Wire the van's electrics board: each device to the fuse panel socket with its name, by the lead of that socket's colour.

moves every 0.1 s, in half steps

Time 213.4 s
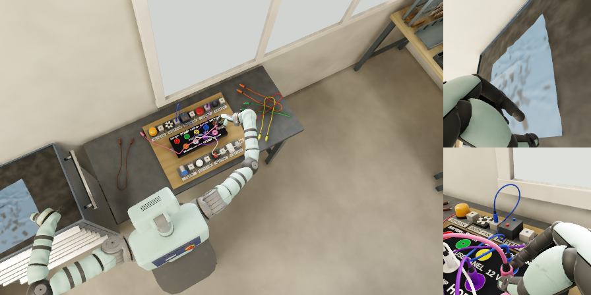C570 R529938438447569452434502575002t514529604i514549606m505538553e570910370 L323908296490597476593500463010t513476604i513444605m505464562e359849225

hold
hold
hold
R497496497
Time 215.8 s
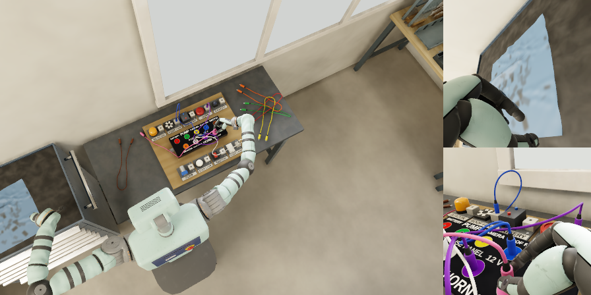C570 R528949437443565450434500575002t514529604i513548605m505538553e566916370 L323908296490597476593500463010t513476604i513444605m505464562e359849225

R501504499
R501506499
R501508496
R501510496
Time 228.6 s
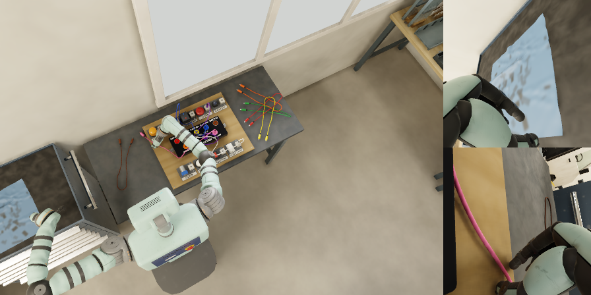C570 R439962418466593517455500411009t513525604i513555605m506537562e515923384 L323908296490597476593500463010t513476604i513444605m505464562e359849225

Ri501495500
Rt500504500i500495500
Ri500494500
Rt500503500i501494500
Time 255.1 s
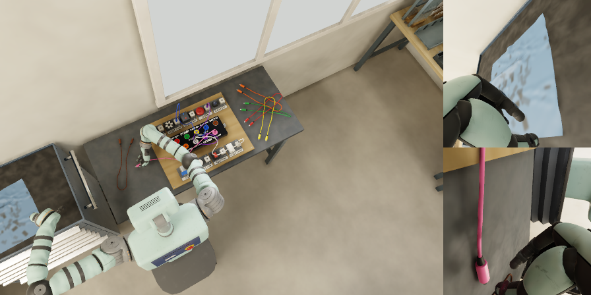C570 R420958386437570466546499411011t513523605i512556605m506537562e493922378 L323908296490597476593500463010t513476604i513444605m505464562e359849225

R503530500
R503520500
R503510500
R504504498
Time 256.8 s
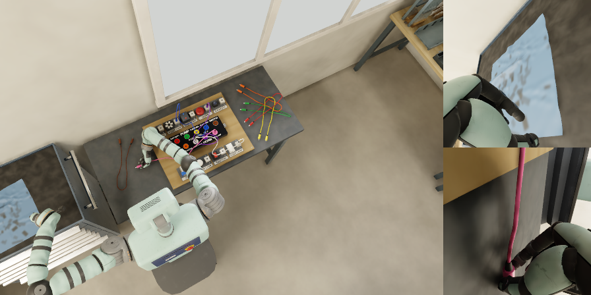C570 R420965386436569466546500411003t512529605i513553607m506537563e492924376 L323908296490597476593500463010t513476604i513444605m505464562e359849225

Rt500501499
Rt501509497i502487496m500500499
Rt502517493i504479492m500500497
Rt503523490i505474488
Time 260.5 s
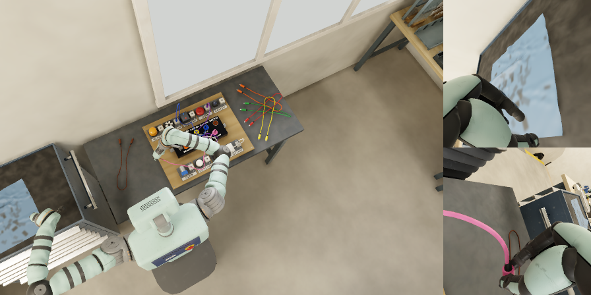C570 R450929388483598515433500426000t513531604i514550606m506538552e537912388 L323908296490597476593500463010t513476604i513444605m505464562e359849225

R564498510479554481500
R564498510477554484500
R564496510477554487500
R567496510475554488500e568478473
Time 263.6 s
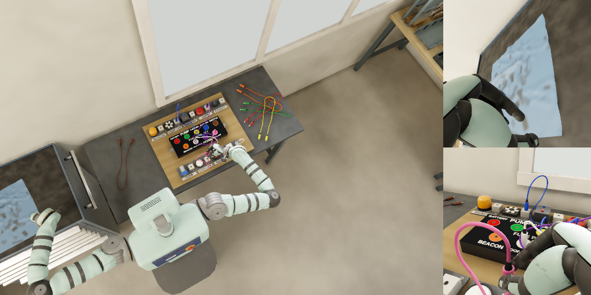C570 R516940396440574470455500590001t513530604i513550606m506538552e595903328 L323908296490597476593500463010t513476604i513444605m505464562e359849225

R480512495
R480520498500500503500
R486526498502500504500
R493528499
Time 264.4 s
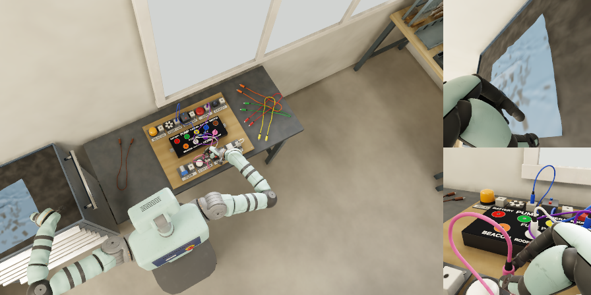C570 R512950395438573471455498589001t513530604i513550606m506538552e593910328 L323908296490597476593500463010t513476604i513444605m505464562e359849225

R518498501
R521496500
R521496500
R518498501
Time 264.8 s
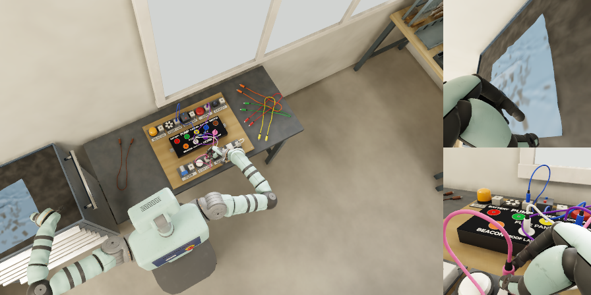C570 R517950396438573471456498590001t513530604i513550606m506538552e593910326 L323908296490597476593500463010t513476604i513444605m505464562e359849225

R516498501
R511496499
R501496499
R491498498
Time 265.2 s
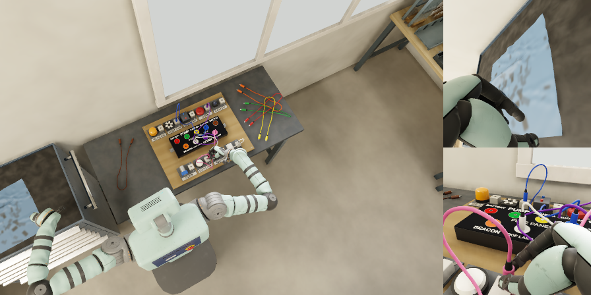C570 R519950396438573471456498590001t513530604i513550606m506538552e593910326 L323908296490597476593500463010t513476604i513444605m505464562e359849225

R490498496
R493496499
R496496499
hold
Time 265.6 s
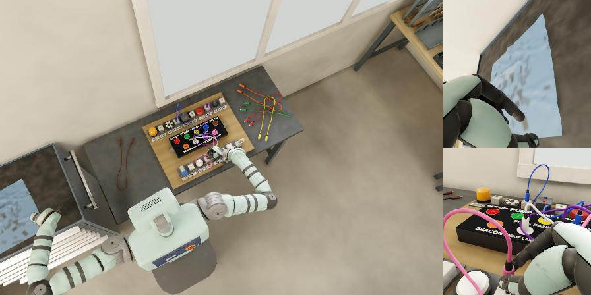C570 R517950396438573471455498590001t513530604i513550606m506538552e593910327 L323908296490597476593500463010t513476604i513444605m505464562e359849225

R500500497
R501504499
R503506497
R501506496
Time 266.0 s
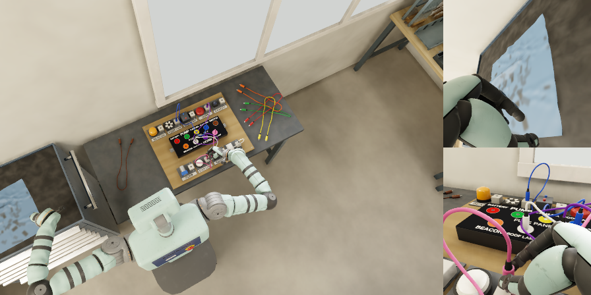C570 R517951396438573471455497590001t513531604i513551606m506538552e593911326 L323908296490597476593500463010t513476604i513444605m505464562e359849225

R501504496t500512496i502486495
Rt501514495i503483494
Rt501517494i503481493
Rt501519492i504479491
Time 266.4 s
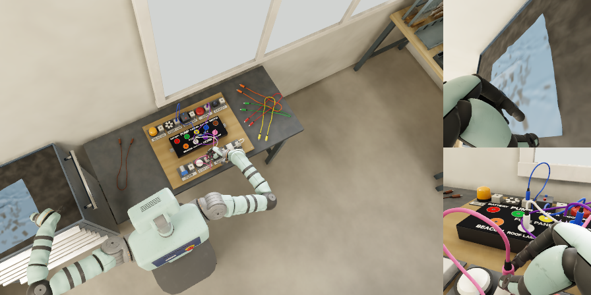C570 R517951396438573471456497590001t514531604i513550606m506538552e593911326 L323908296490597476593500463010t513476604i513444605m505464562e359849225

Rt502522491i505476489
R504504498t502523490i505475488
R504506498
R503508497
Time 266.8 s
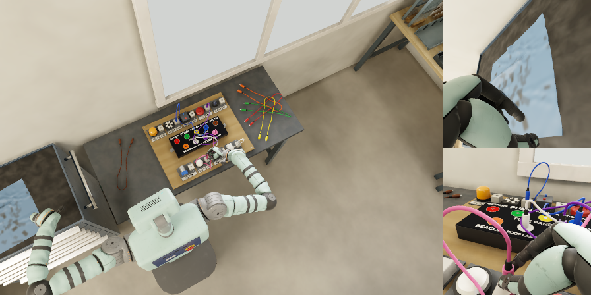C570 R517952396438573471455497590001t514531604i513550606m506538552e592912326 L323908296490597476593500463010t513476604i513444605m505464562e359849225

R503510497
R504510498
R506510497
R503510497
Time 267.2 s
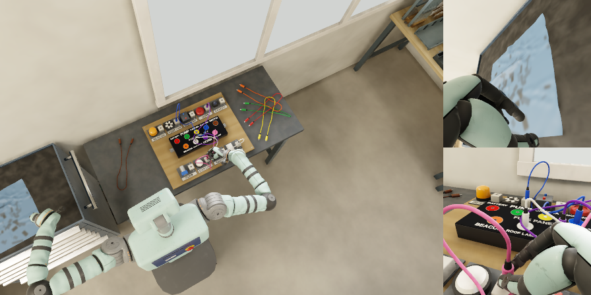C570 R517952396438573472456497590001t515531604i514550606m506538552e592912326 L323908296490597476593500463010t513476604i513444605m505464562e359849225

hold
hold
hold
R501504499i504476489
R500502500t500516494i503483493m500500502
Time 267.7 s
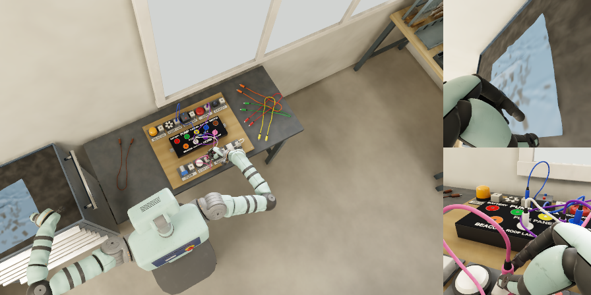C570 R517952396438573471456497590001t515530604i514549606m506538552e592912326 L323908296490597476593500463010t513476604i513444605m505464562e359849225

R500500500t499503498i501495498m500499506
R500498500t498494500i499505500m500499507
Rt497493500i497506499
Rt497494500i498506500m499500505
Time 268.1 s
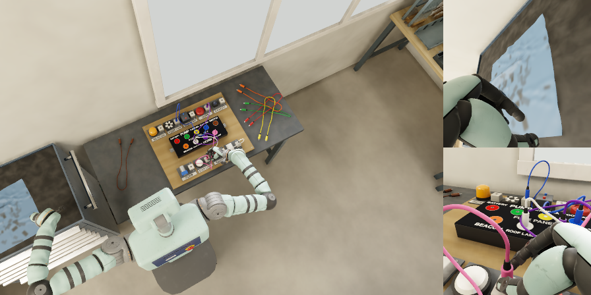C570 R517953396438573471455498589007t514526604i514553605m506537559e592912326 L323908296490597476593500463010t513476604i513444605m505464562e359849225

R499494499501500496500t499497500i499503500m500500502
R497492497504500490500m500500502
R497490497505500486500i500499500
R497490497505500486500
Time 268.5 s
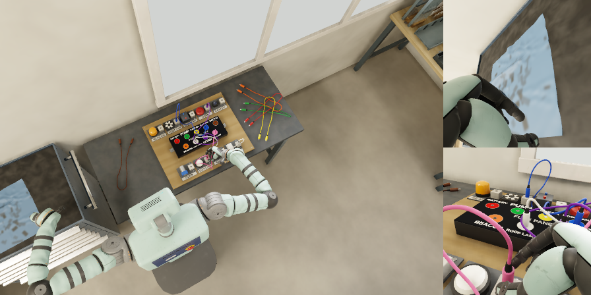C570 R517952396442577472455498589011t512523604i513556605m506537562e594908328 L323908296490597476593500463010t513476604i513444605m505464562e359849225

R497490497505500486500
R496490499504502487500t500501500
R497494497
hold
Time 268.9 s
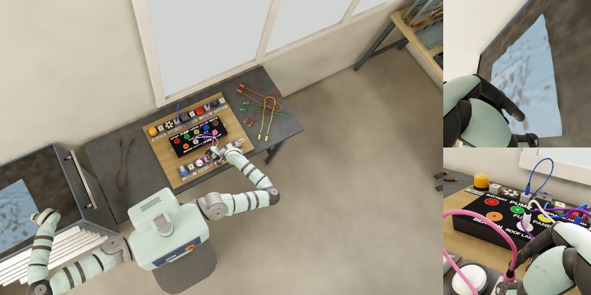C570 R516951396450583475456501590010t513523604i513555605m505537562e595903331 L323908296490597476593500463010t513476604i513444605m505464562e359849225

hold
R503498497
R504498498
R504498498
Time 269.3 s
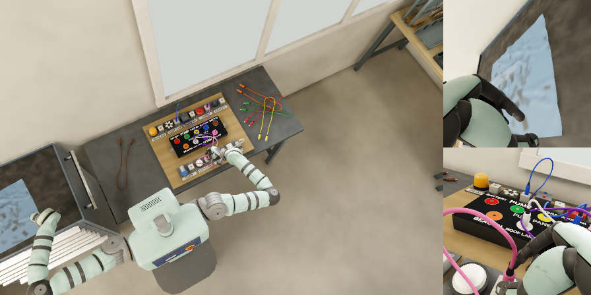C570 R516951396450583475456500590010t513524604i513555605m505537562e595903330 L323908296490597476593500463010t513476604i513444605m505464562e359849225

R504498498
hold
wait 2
R500498497t500505500i500495500
R500500497
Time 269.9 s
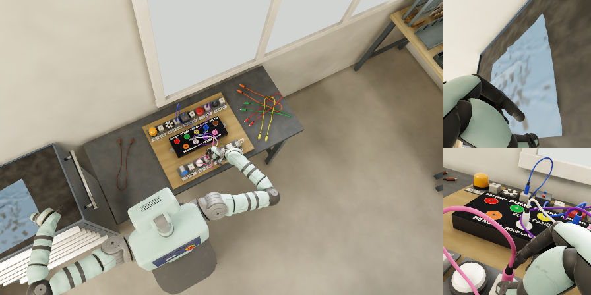C570 R517951396450583475456500590008t513525604i513554606m505537562e595903330 L323908296490597476593500463010t513476604i513444605m505464562e359849225

Ri500494500
Rt500504500
Rt500501499
Rt501510497i502488496m500500499
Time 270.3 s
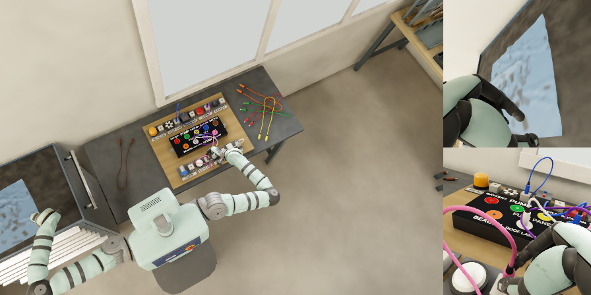C570 R517951396450583475456500590003t513528605i513551606m505537562e595903330 L323908296490597476593500463010t513476604i513444605m505464562e359849225

Rt502519493i504480492m500500497
Rt503524490i505476488
Rm500500497
Rm500500497
R500496497501500499500i504478489
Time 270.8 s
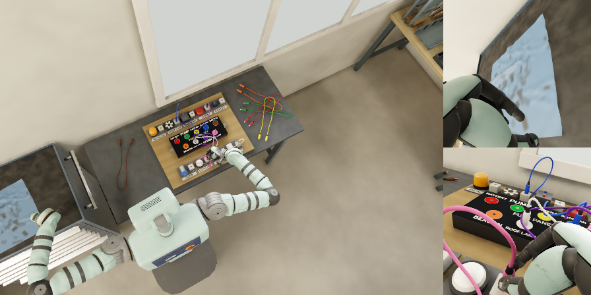C570 R517951396450583475456500590001t513529604i513548605m506537558e595903330 L323908296490597476593500463010t513476604i513444605m505464562e359849225

R500496497505500491500m500500497
R498496496509498481500
R497496497512498478500
R497498497512500478500i503477489m500500498
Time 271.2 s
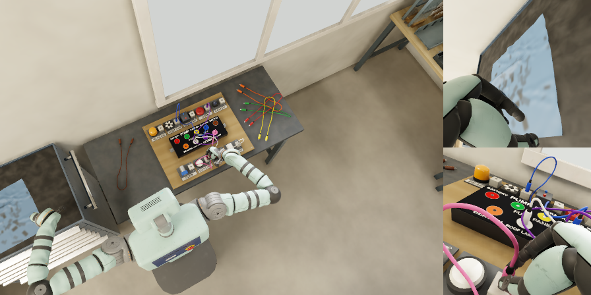C570 R516951396460589480455500590001t513529604i514548605m506537555e595899332 L323908296490597476593500463010t513476604i513444605m505464562e359849225

R498498496509500478500
R500498497510500480500
R501500499506500487500m500501498
R503504497
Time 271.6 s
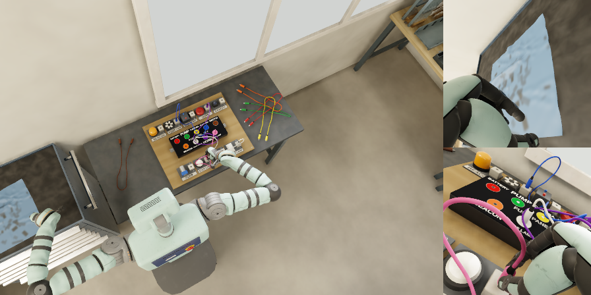C570 R516951396473595486456500590001t513529604i515549606m506537553e595897335 L323908296490597476593500463010t513476604i513444605m505464562e359849225

R504506498
R506510497
R506512497
R507514498
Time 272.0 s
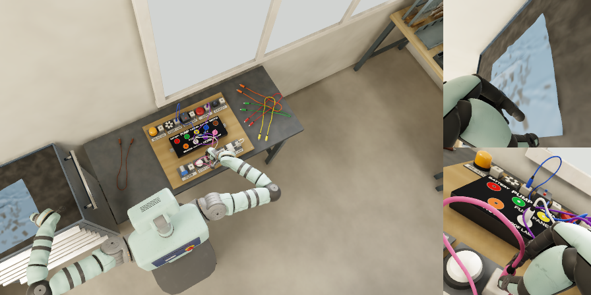C570 R516952395473595486456500590001t514530604i515549606m506538552e595897334 L323908296490597476593500463010t513476604i513444605m505464562e359849225

R507518498
R508520497
R507514498
R506510497
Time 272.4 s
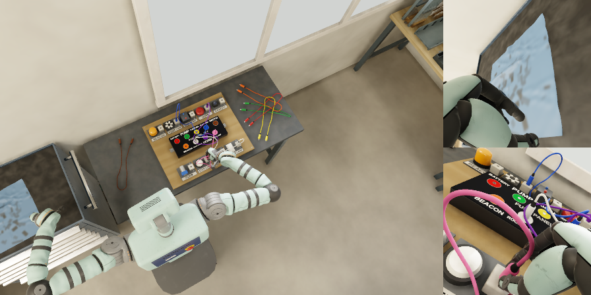C570 R517953395473595486456500590001t514530604i515549606m506538552e595898334 L323908296490597476593500463010t513476604i513444605m505464562e359849225

hold
hold
hold
R503504497t502521491
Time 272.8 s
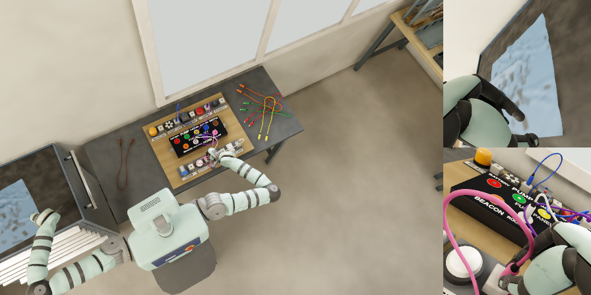C570 R517953395473595486456500590001t514530604i515549606m506538552e595898334 L323908296490597476593500463010t513476604i513444605m505464562e359849225

R501500499t501515494i502483492m500499503
R501500499t500503499i500496498m500499505
R501498499t500495500i499505499m500499508
Rt499493501i497506500m500501506
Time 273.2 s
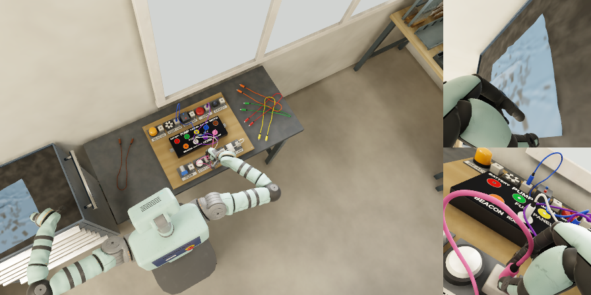C570 R517953395473595486456501590004t513527604i515552605m506537559e595898334 L323908296490597476593500463010t513476604i513444605m505464562e359849225

Rt499493501i498505500m500500505
R499494499t500496500i498503500
R499492499t500499500i499500500
R499490499
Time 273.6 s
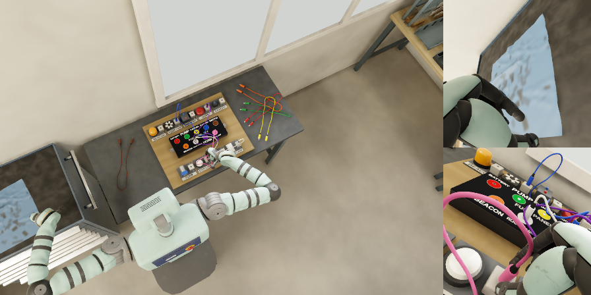C570 R517953396473595486456501590011t513523604i513556605m506537562e595897335 L323908296490597476593500463010t513476604i513444605m505464562e359849225

R497488497
R497490497
R499492499
hold
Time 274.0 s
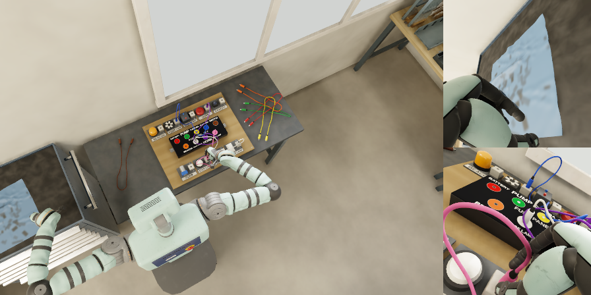C570 R516951396473595486456501590010t513523605i513555605m506537562e595897335 L323908296490597476593500463010t513476604i513444605m505464562e359849225

hold
hold
R504498498
hold
R504498498
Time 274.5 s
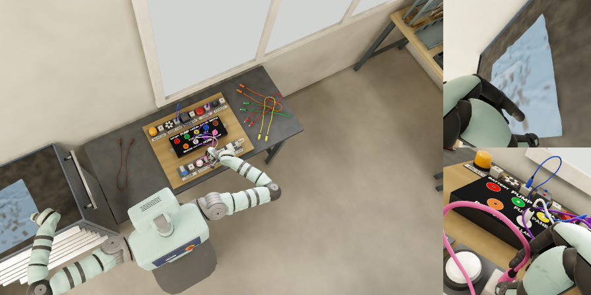C570 R516951396473595486456501590010t513523605i513555605m506537562e595896335 L323908296490597476593500463010t513476604i513444605m505464562e359849225

R504498498
hold
hold
Rt500503500i500497500
Rt500506500i500495500
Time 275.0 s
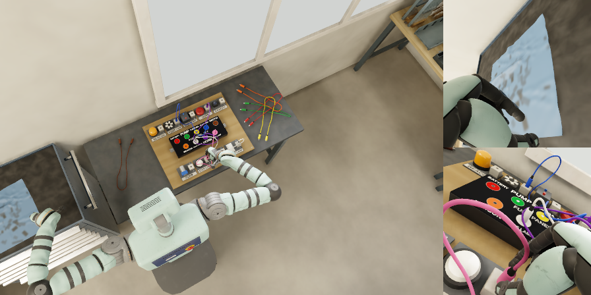C570 R517951396473595486456501590008t513524605i513554605m506537562e595896335 L323908296490597476593500463010t513476604i513444605m505464562e359849225

Ri500495500
Rt500505500i501494500
Rt500501500
Rt501510497i502490497m500500499
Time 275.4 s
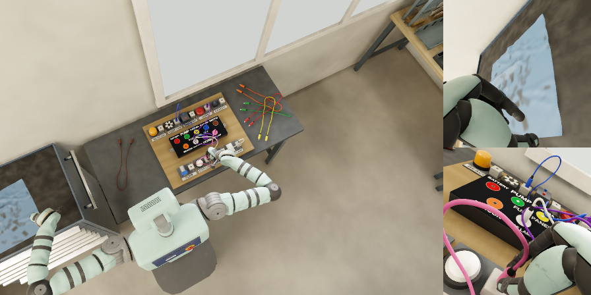C570 R517951396473595486456501590003t513527605i513550606m506537562e595896335 L323908296490597476593500463010t513476604i513444605m505464562e359849225

Rt501519493i503481492m500500497
Rt502525489i504476488
Rm500500497
Rt503524490m500500497
Ri504477489
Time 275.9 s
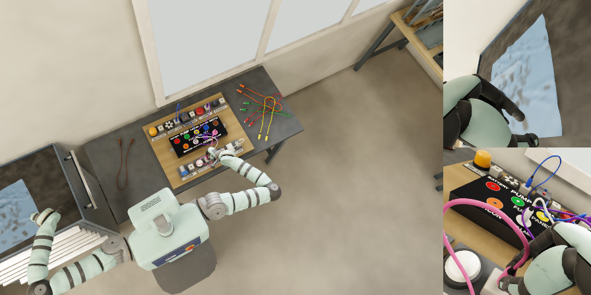C570 R517951396473595486456501590001t513529604i514549606m506537558e595896335 L323908296490597476593500463010t513476604i513444605m505464562e359849225

Rm500500497
hold
hold
R503502497t503528487i505473486m500500498
R503506497t504529486i506472485m500500498
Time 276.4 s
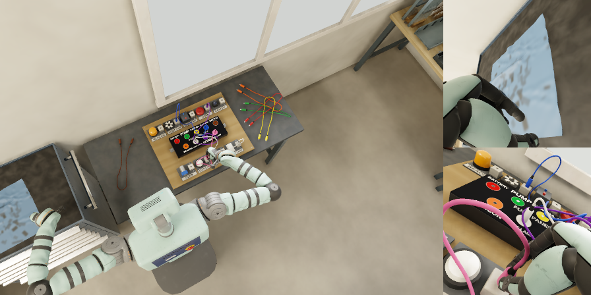C570 R517951396473595486456501590001t513529604i514548606m506537555e595897335 L323908296490597476593500463010t513476604i513444605m505464562e359849225

R504508496i506472484
R506510497m500501498
R506514497t504529486
R507518495
